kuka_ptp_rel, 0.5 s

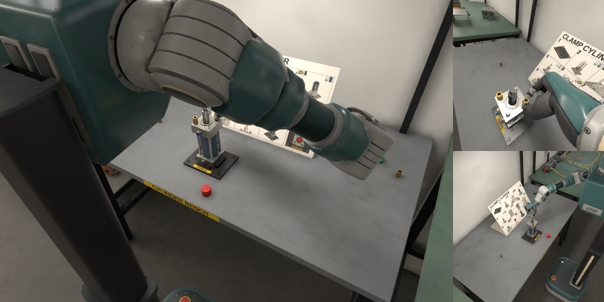R joints 40 34 -71 106 48 -46 39, 434 84 191, -25 35 -90, 82 57 0, 1, tips 14 34 124, 16 55 125, 6 45 63, -10 43 56, -22 42 51. Torso joints 899. Base. Camera -219 -387 771, 61 42 -67, 52 -85 -6

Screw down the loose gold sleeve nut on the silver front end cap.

PTP_REL {A1 -5.25, A2 -1.00, A3 3.51, A4 3.70, A5 -13.64, A6 -4.64, A7 13.53}
GRIP(0.0)
